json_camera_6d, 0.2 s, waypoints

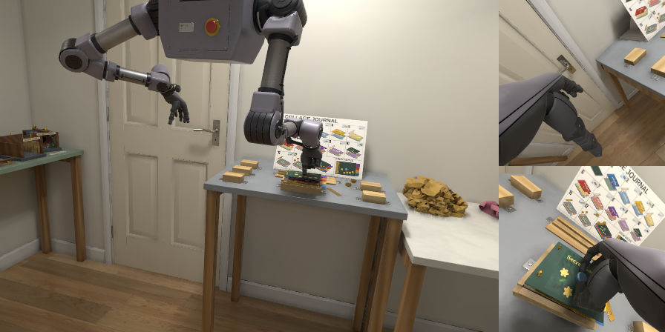R 224 36 1325, -8 96 26, 30 -22 93, 10, tips 15 28 108, 22 60 110, 5 45 62, -12 43 56, -28 40 50. L -322 -204 1490, -7 97 24, -42 19 -89, 96, tips 15 12 123, 26 -105 124, 5 -106 125, -16 -106 122, -40 -102 103. Base. Camera 400, 7 -97 -24
{"right": {"position": [0.224, 0.036, 1.325], "rotation": [-0.952, -0.150, 0.267, 0.296, -0.225, 0.929], "gripper": 0.010, "thumb": [0.015, 0.028, 0.108], "index": [0.022, 0.060, 0.110], "middle": [0.005, 0.045, 0.062], "ring": [-0.012, 0.043, 0.056], "little": [-0.028, 0.040, 0.050]}, "left": {"position": [-0.322, -0.204, 1.490], "rotation": [0.903, 0.162, -0.398, -0.424, 0.191, -0.885], "gripper": 0.096, "thumb": [0.015, 0.012, 0.123], "index": [0.026, -0.105, 0.124], "middle": [0.005, -0.106, 0.125], "ring": [-0.016, -0.106, 0.122], "little": [-0.040, -0.102, 0.103]}, "base": [0.000, 0.000, 0.000]}

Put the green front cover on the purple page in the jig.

{"right": {"position": [0.224, 0.036, 1.325], "rotation": [-0.952, -0.150, 0.267, 0.296, -0.224, 0.929], "gripper": 0.016, "thumb": [0.015, 0.022, 0.108], "index": [0.022, 0.066, 0.110], "middle": [0.005, 0.045, 0.063], "ring": [-0.012, 0.043, 0.057], "little": [-0.027, 0.040, 0.051]}, "left": {"position": [-0.322, -0.204, 1.490], "rotation": [0.903, 0.162, -0.398, -0.424, 0.191, -0.885], "gripper": 0.096, "thumb": [0.015, 0.012, 0.123], "index": [0.026, -0.105, 0.124], "middle": [0.005, -0.106, 0.125], "ring": [-0.016, -0.106, 0.122], "little": [-0.040, -0.102, 0.103]}, "base": [0.000, 0.000, 0.000]}
